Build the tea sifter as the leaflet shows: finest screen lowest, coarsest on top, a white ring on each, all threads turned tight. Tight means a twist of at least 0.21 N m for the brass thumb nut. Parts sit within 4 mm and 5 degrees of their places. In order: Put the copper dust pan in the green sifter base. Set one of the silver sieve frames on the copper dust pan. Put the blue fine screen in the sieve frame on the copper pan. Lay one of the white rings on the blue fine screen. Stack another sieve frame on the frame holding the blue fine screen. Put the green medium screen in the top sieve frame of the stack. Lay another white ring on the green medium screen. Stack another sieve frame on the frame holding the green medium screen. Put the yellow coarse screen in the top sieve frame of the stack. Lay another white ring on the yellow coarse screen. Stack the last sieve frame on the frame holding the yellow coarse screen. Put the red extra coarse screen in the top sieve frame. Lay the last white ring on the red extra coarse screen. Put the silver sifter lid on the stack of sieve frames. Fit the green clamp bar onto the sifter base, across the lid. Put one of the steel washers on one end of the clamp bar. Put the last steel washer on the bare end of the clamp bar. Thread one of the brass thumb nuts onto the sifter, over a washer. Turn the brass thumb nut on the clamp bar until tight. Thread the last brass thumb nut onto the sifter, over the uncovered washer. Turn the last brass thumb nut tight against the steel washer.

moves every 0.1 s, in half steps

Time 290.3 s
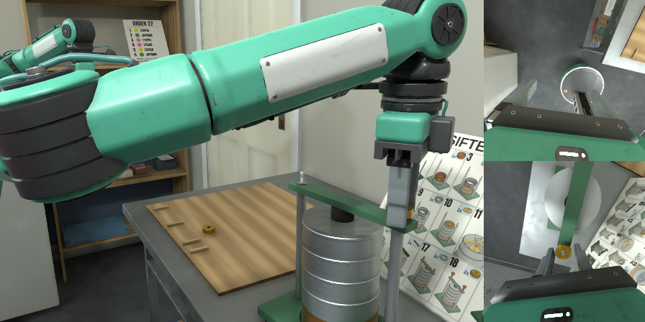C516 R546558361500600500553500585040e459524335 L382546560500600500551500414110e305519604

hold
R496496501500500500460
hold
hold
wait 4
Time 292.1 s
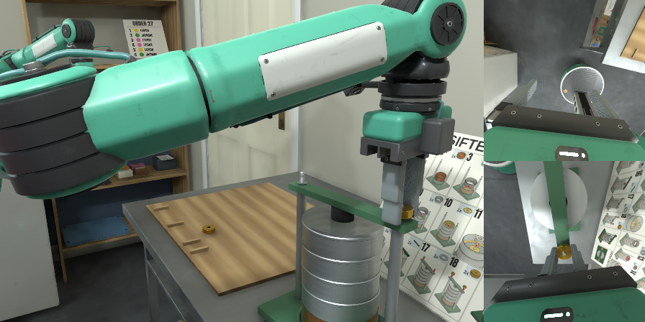C516 R546558361500600500580500560026e459523335 L381546560500600500551500414110e305519604

R499498504500534500500
R499498504500522500500
hold
hold
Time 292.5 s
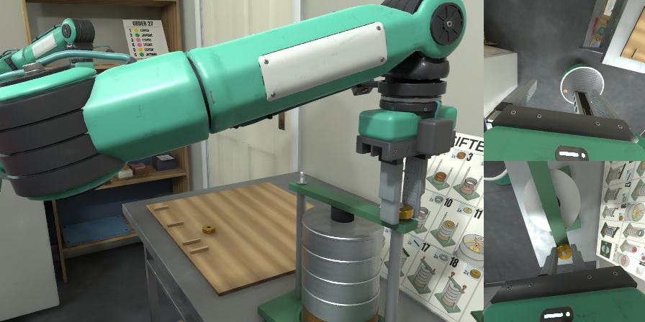C516 R546558361500600500587500550026e459523334 L382546560500600500551500414110e305519604

R499498504500510500500
R501498504500518500500
hold
hold
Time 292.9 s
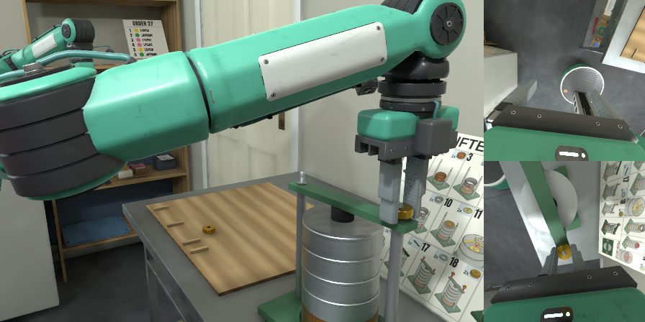C516 R546558361500600500590501544026e459523335 L381546560500600500551500414110e305519604

R501498504500504500500
hold
hold
R498498501500500500500
hold
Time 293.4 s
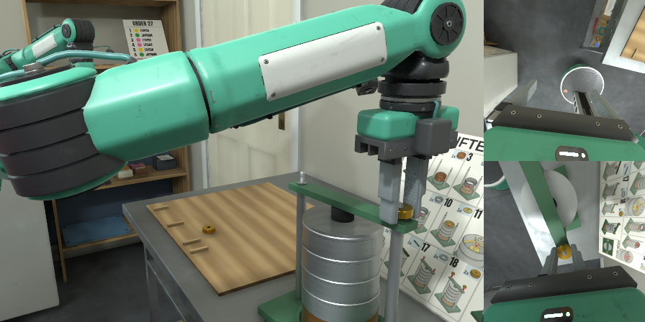C516 R546558361500600500590501543026e459523335 L382546560500600500551500414110e305519604

hold
hold
R498498501
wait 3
R498498501500500500516
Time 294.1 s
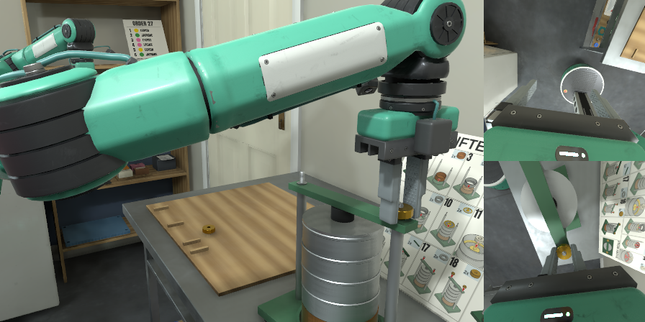C516 R546558361499600500590501543030e459523334 L382546560500600500551500414110e305519604

hold
hold
R496482501501502498500
R494462505
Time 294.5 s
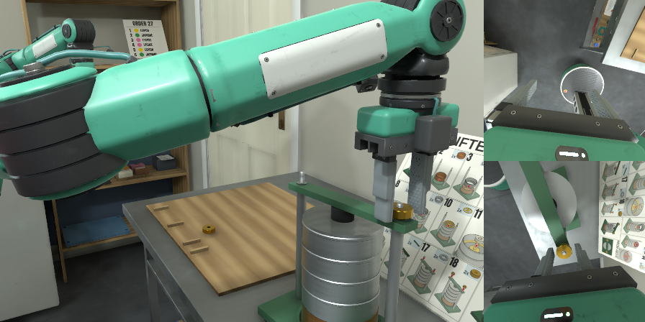C516 R546556361500600500590500543042e459523334 L382546560500600500551500414110e305519604

R484446525500508500500
R468440551500516500500
R452454571500520500500
R439478584500524500500
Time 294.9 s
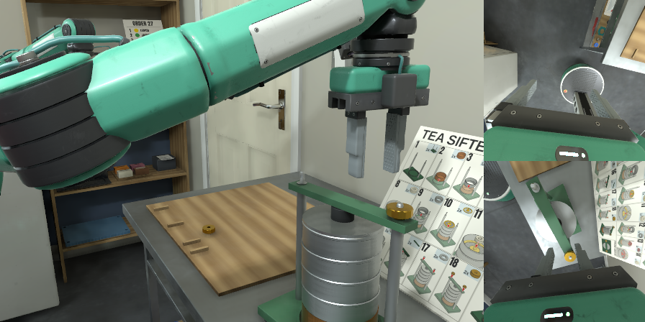C516 R539546372500600500595500532042e459520335 L382546560500600500551500414110e305519604

R437494592500526500500
R437498592500528500500
R437498592501528502500e504490507
R435498593501526502500
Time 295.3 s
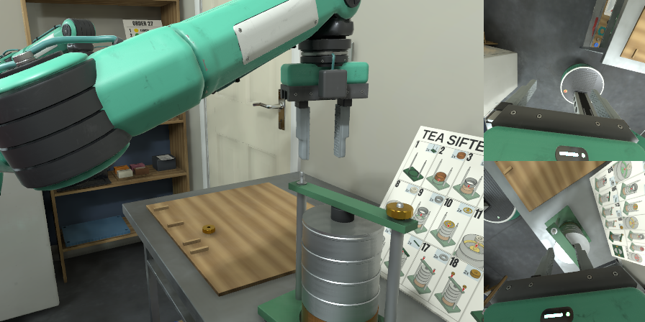C516 R526546392500600499599500512042e459520335 L382546560500600500551500414110e305519604

R437498594502526501500
R437500592502526501500
R437500592502526501500
R437500594500528500500
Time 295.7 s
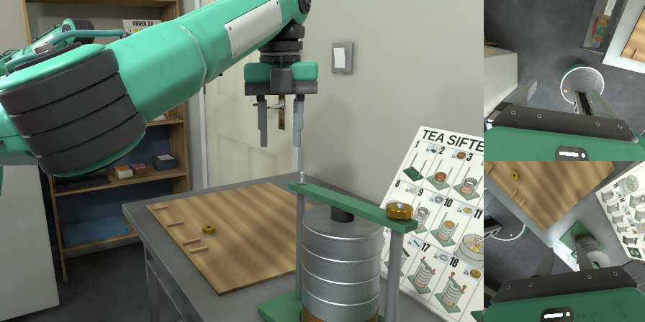C516 R513546412500600500600500493042e462519339 L382546560500600500551500414110e305519604

R437508592500528500500e523484536
R440520591502528501500e522484538
R444536583502528501500
R447552578501528502500
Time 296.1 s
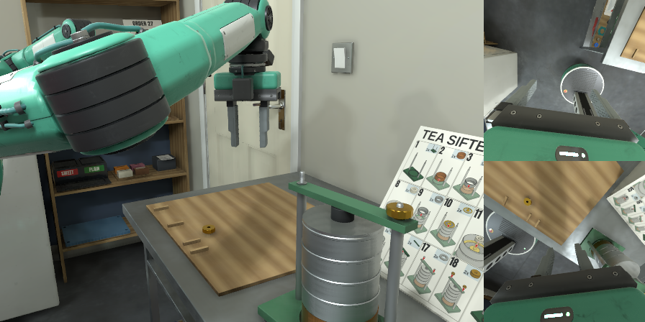C516 R501552431500600499596500472042e466516346 L381546560500600500551500414110e305519604

R451564573502528501500
R452570569502526501500
R453574565502526501500
R456574564500526500500e526510547
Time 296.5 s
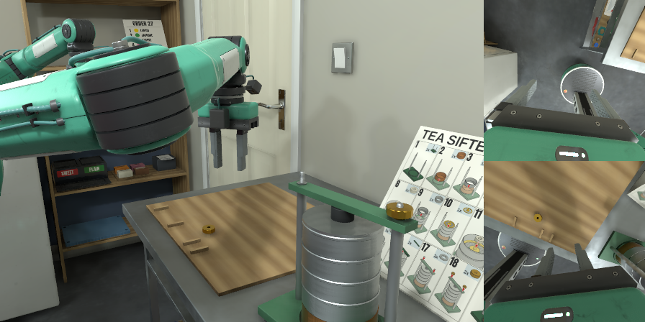C516 R491567446500600500589500454042e471518354 L381546560500600500551500414110e305519604

R455576566500528500500e526510552
R456574564502526501500e525512556
R456574564502526501500
R456574562500526500500
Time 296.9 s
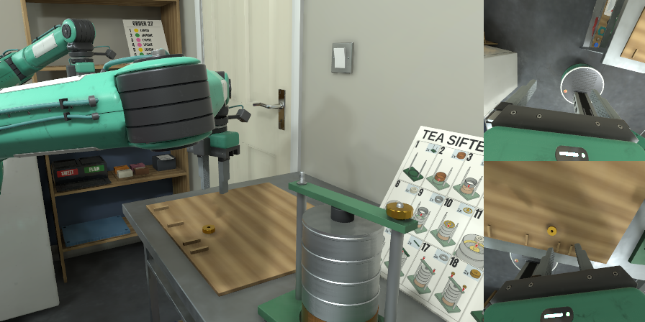C516 R482584460499600499578500437042e477521366 L381546560500600500551500414110e305519604

R464568552500522500500
R475562536502516499500
R484552520
R493536508
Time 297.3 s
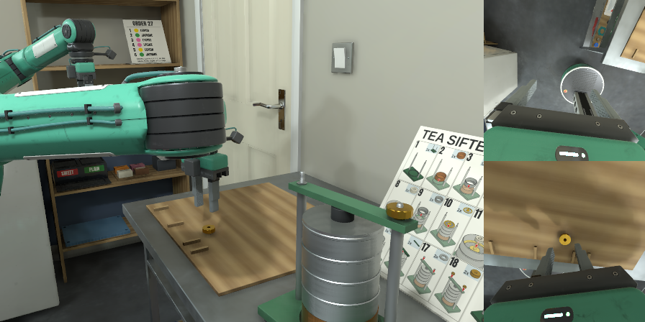C516 R477596467500600500572500430042e480526375 L381546560500600500551500414110e305519604

R498520501500502500500
R498508499
R499500498500500500500
hold
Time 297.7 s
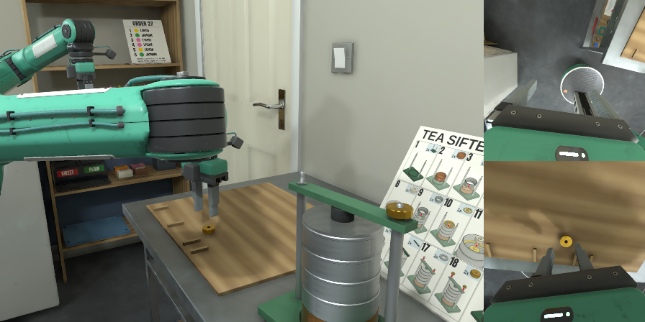C516 R477598467500600500571500430042e480528376 L381546560500600500551500414110e305519604

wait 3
R501498498
R501500496
hold
hold
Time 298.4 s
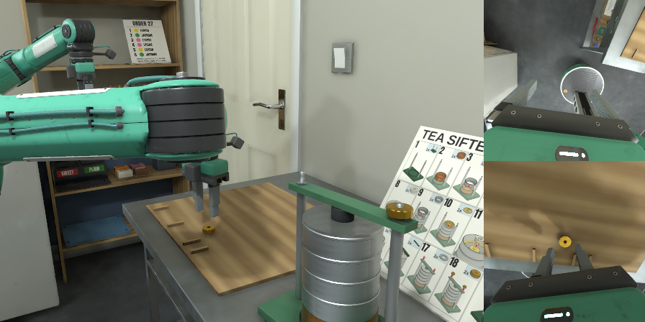C516 R477599467500600500571500430042e480528375 L381546560500600500551500414110e305519604

hold
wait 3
R501516498
R501536498e502512507
R501544496e502514507
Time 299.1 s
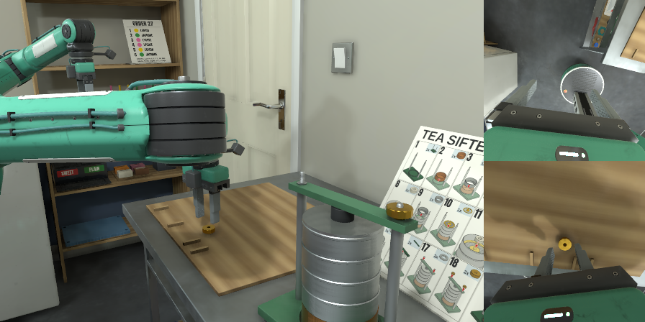C516 R478604467500600499571500430042e481529376 L381546560500600500551500414110e305519604

R502538499
R501530498
R499524498
R499514498
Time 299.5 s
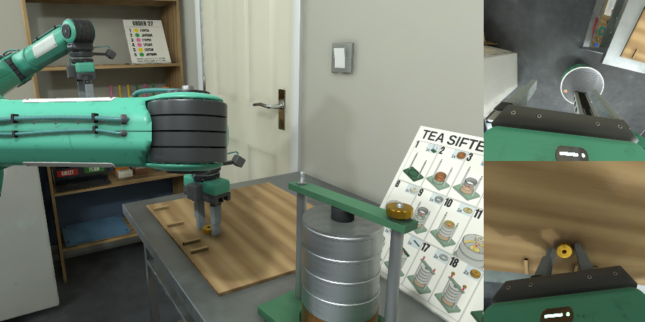C516 R478610466500600499571500430042e481532377 L381546560500600500551500414110e305519604

hold
hold
R498498499502500501460
R499498498502500501460
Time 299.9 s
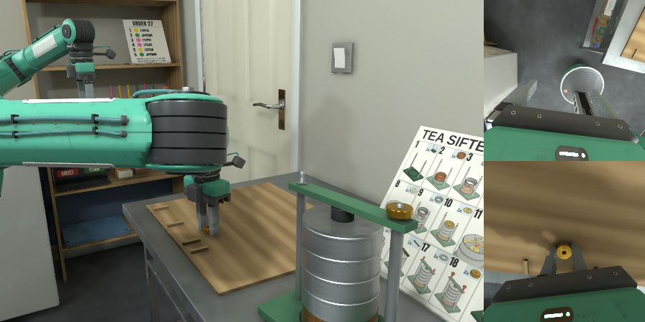C516 R478610466500600500571500430028e481532376 L381546560500600500551500414110e305519604

R499498498500500500472
hold
hold
hold
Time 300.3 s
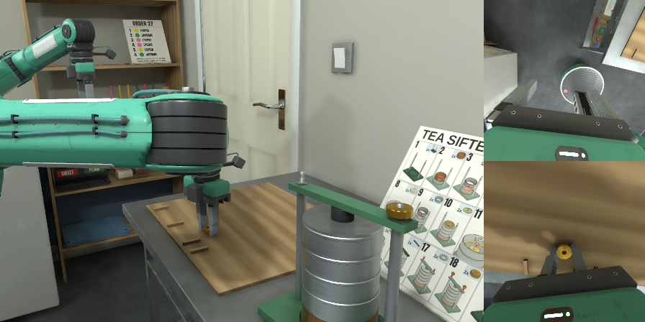C516 R478610466500600500571500430028e481532376 L381546560500600500551500414110e305519604

R500476500
R501450498
R503422490
R506410481
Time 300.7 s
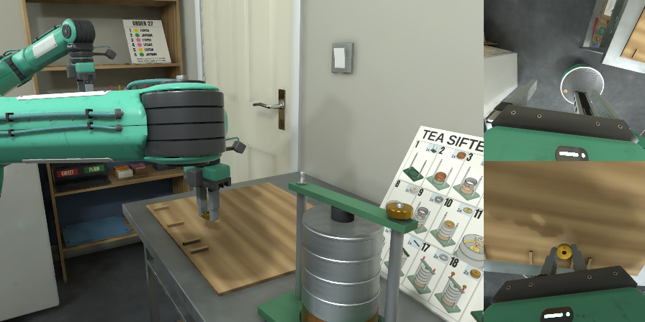C516 R479598465500600500571500430028e480529374 L381546560500600500551500414110e305519604

R520408462500502500500e486462462
R534418443500504500500e480468442
R541426431500506500500e475474436
R543434425500506500500
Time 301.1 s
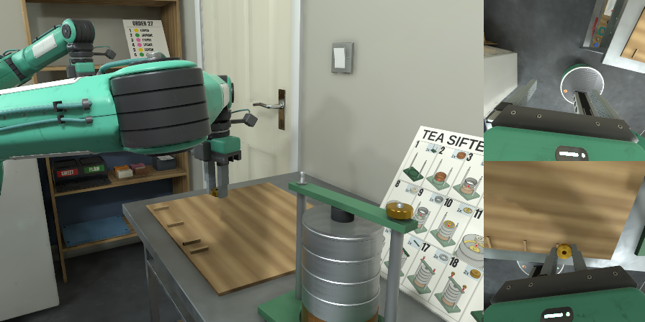C516 R486582454500600501569500428028e476522363 L381546560500600500551500414110e305519604

R546434422500506500500
R546436424498506499500
R545436426498506499500
R545434426500506500500
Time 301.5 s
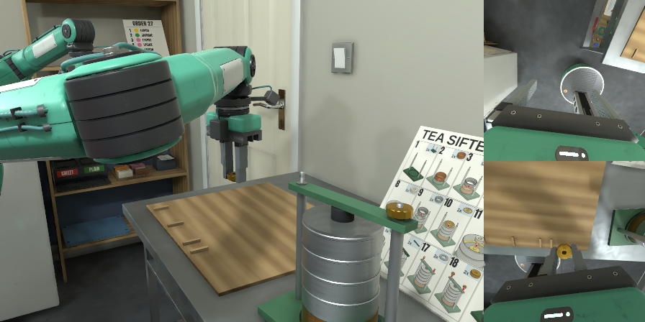C516 R496568437500600500566500425028e469520350 L381546560500600500551500414110e305519604

R544436423500506500500
R544436423498506499500e475490463
R543436425498506499500e478486470
R545434426500506500500
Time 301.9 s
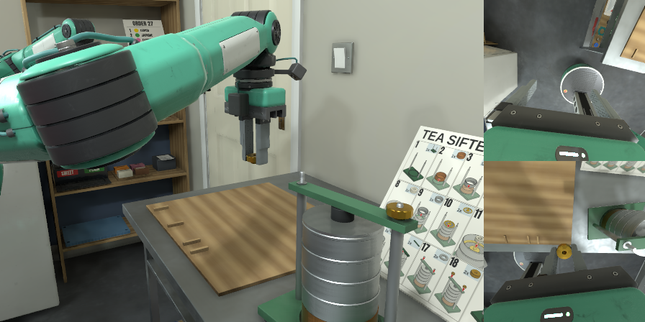C516 R506555421500600500562500422028e464518342 L382546560500600500551500414110e305519604

R546434424500506500500
R546438424498506499500
R546448424499506498500
R543462427
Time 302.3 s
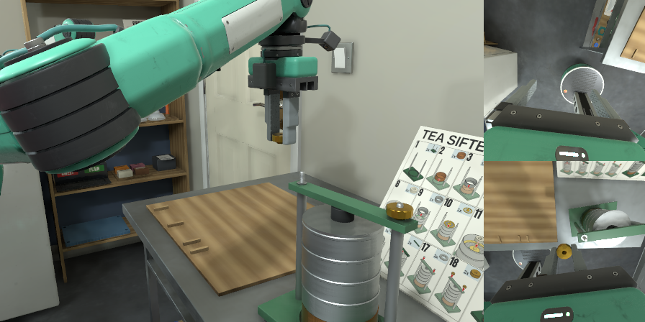C516 R516543405500600500559500419028e460518337 L382546560500600500551500414110e305519604

R536478436500504500500
R530494448
R517508470498502499500
R505514489
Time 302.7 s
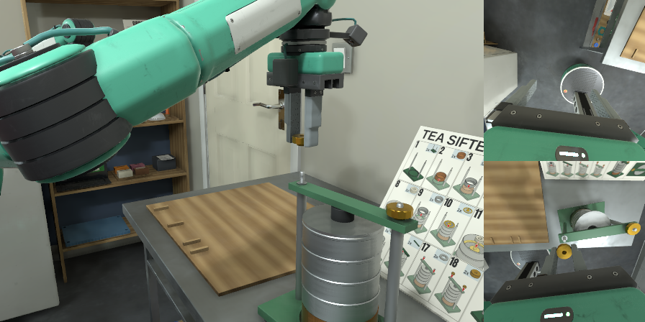C516 R521543396500600500557500418028e459519335 L382546560500600500551500414110e305519604

R499514498
R498512501
R498506501
hold
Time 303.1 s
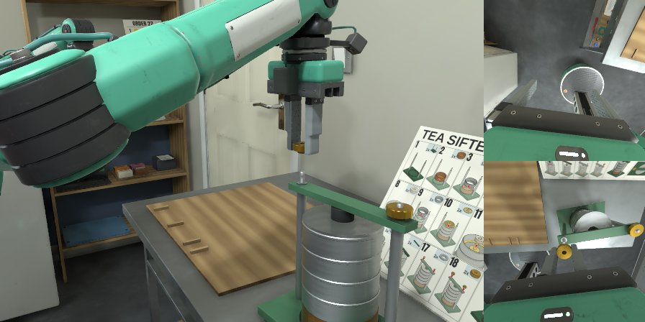C516 R521545396500600500557500418028e459520335 L382546560500600500551500414110e305519604

hold
hold
hold
R496498501
hold
R496496501
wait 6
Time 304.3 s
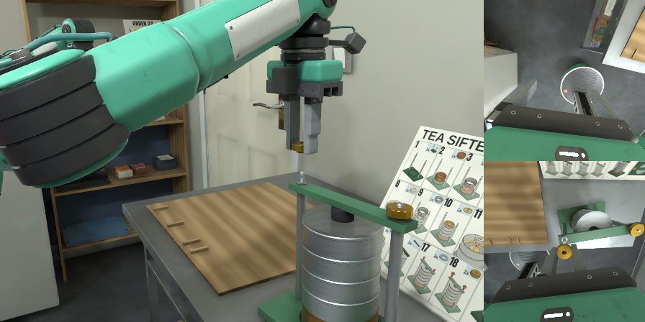C516 R521545396500600500558500418028e458520334 L382546560500600500551500414110e305519604

R498510499
R500520500
R500524500e499502498
R500522500e497498497
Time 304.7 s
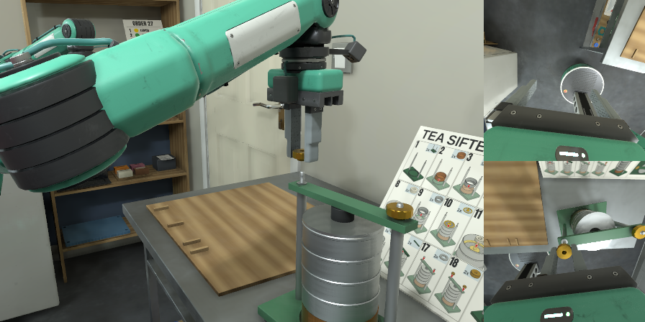C516 R521549396500600500558500418028e458521334 L382546560500600500551500414110e305519604

R498516499e499504498
R496510499e502506501
R498508501e500502500
R498506501
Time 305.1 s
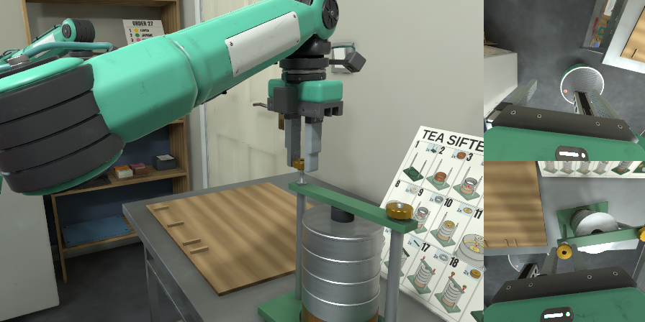C516 R521552396500600500557500418028e458521333 L382546560500600500551500414110e305519604

R498502501
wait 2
R498502499
R498506499
R498508499
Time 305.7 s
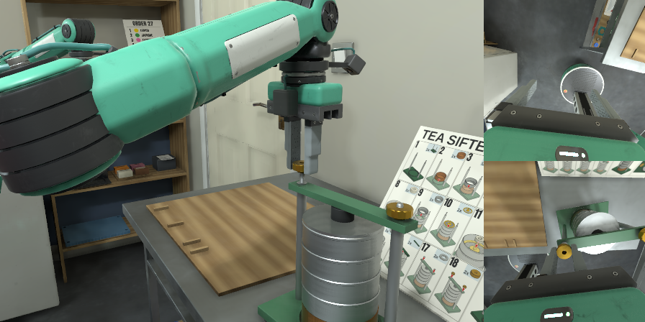C516 R521553396500600500558500418028e458521333 L381546560500600500551500414110e305519604

R499510502
R498508501
R498508501
R498506501
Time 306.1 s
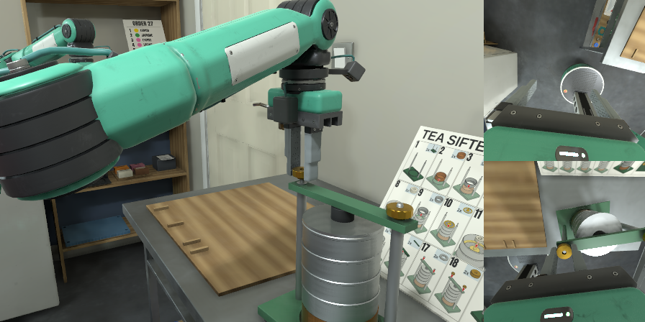C516 R521556396500600500558500418028e457522333 L382546560500600500551500414110e305519604

hold
hold
R499498502502546501500
R499498502502592501500
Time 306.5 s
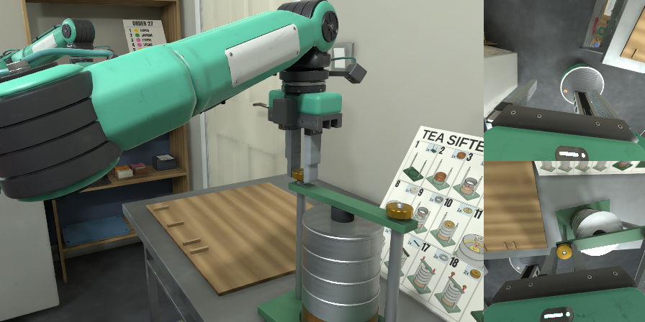C516 R521556396500600500547500412027e457522333 L382546560500600500551500414110e305519604

R498498501500612500500
R498498501500612500500e501494502
R498498501502614501500
R498498501502614501500
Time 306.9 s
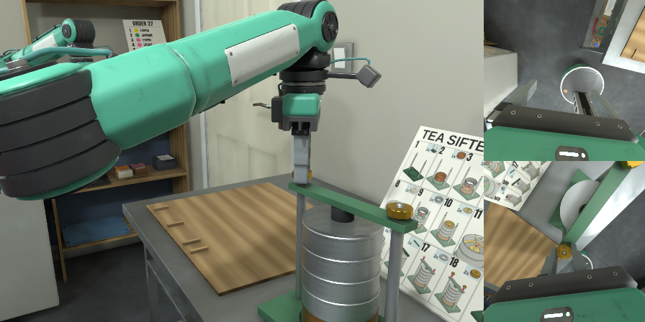C516 R521556396500600500468500405027e457522332 L382546560500600500551500414110e305519604

R498498501502612501500
R498498501502612501500e501494502
R498498501500614500500
R498498501500612500500
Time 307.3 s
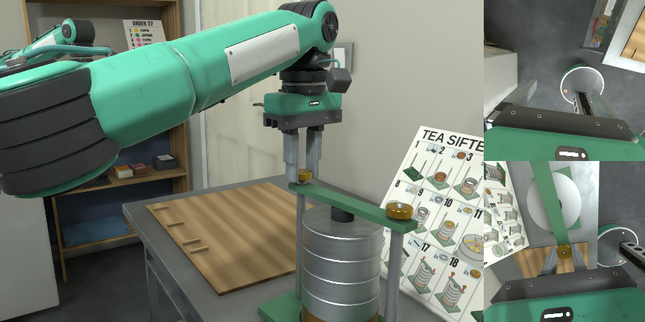C516 R521556396500600500409500459027e457522333 L382546560500600500551500414110e305519604

R498498501502612501500
R498498501502604501500
R498498501500574500500
R498498501500538500512
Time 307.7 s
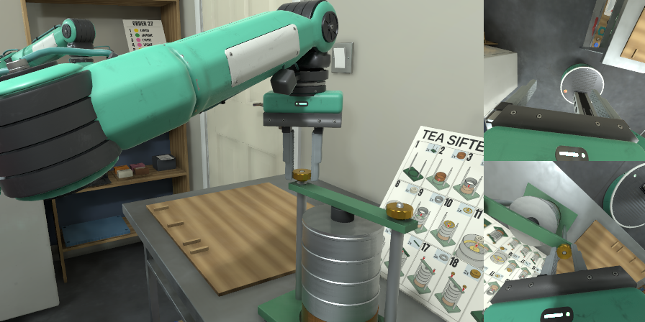C516 R521556396500600500404500529027e457522333 L382546560500600500551500414110e305519604

hold
hold
R498498499500500500500
R498498499500494500500e501494502
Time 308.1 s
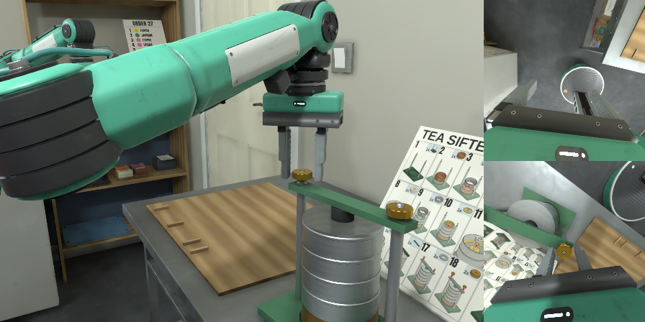C516 R521556396500600500406500534039e457522333 L382546560500600500551500414110e305519604

R498498499500454500500e501494502
R498498499501412498500
R498498499501390498500
R498498499498386499500
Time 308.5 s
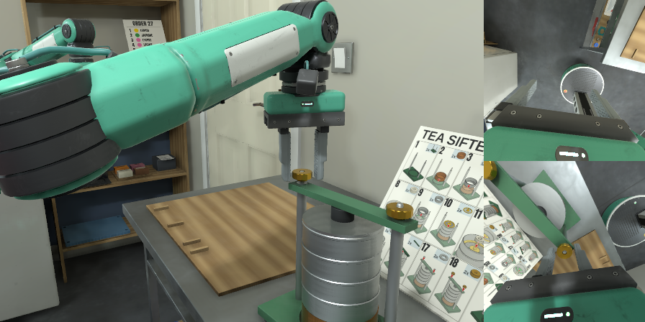C516 R522556396500600501402500482039e457522332 L382546560500600500551500414110e305519604

R498498499498386499500e501498502
R498498501501388498500
R496496501501386498500
R496498499498386499500
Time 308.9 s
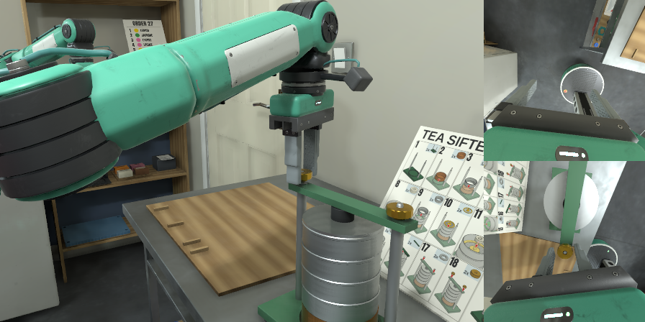C516 R521556396500600500447500415039e457522332 L382546560500600500551500414110e305519604

R498498499498386499500e501496502
R498498499500388500500
R498496499501386498500
R498498499501386498500
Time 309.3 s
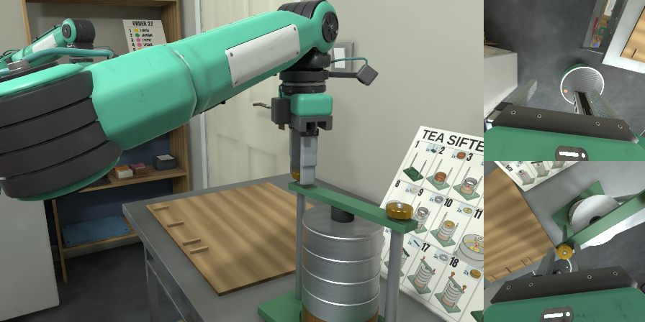C516 R521556396500600500528500404039e457523333 L382546560500600500551500414110e305519604

R498498499498386499500
R498498499498386499500e501496502
R498498501500386500500
R498498499500386500500
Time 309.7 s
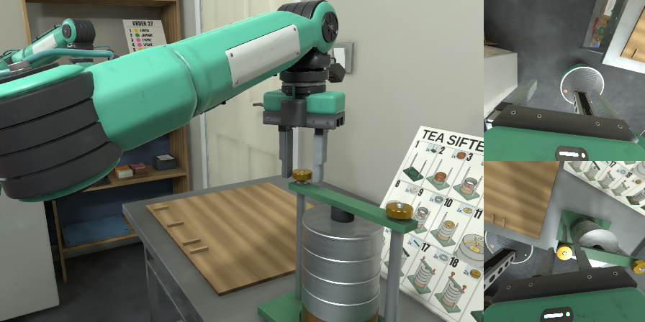C516 R522556396500600500590500457039e457523333 L382546560500600500551500414110e305519604

R498498499501388498500
R498498499501388498500e501496502
R496498499498386499500
R496496501498386499500
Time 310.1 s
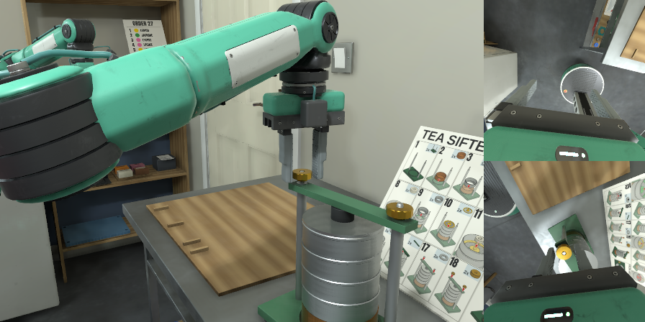C516 R521556396500600500592500538039e457523333 L382546560500600500551500414110e305519604

R498498501500386500500
R498498499500388500500
R498498499500388500500e503500503
R498498499499386498500
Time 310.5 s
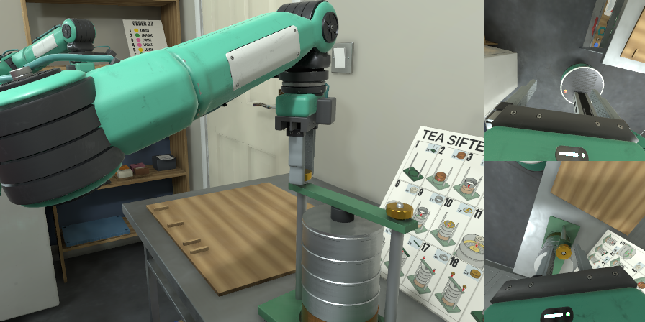C516 R521556396500600500534500594039e458524333 L382546560500600500551500414110e305519604

R498498499501386498500
R496498499500392500500e501498502
R498498499498426499500
R498498499498462499500
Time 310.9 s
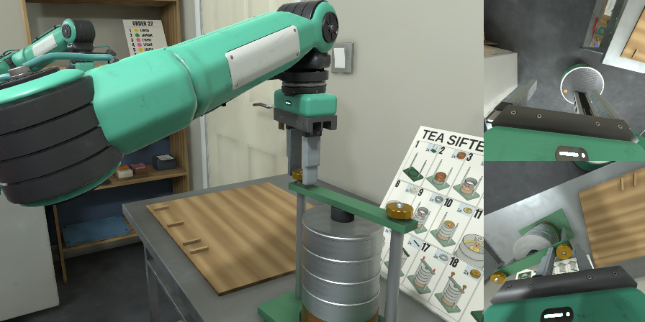C516 R521556396500600500463500593039e458523333 L382546560500600500551500414110e305519604

R498498501500486500500
hold
hold
R498498499500502500460
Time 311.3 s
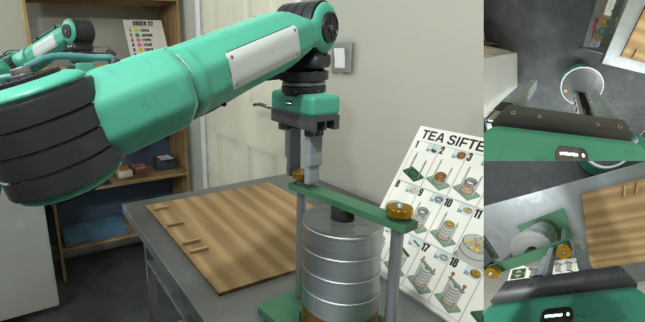C516 R521556396500600500457500591039e458523333 L382546560500600500551500414110e305519604

hold
hold
R496498501
hold
hold
